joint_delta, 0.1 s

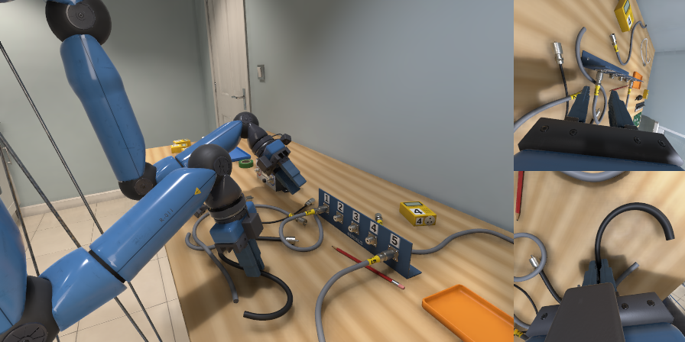R joints -43 0 115 -12 -103 68, 389 14 882, 28 -1 -96, -47 -88 -13, 9. L joints 27 2 111 45 -92 -168, 521 259 944, 55 -52 -66, 23 -66 72, 36. Torso joints 695. Base. Camera 380 -487 1262, 5 94 -34, 100 -7 -5

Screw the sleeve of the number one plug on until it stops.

R521513477514524430491 B500500500
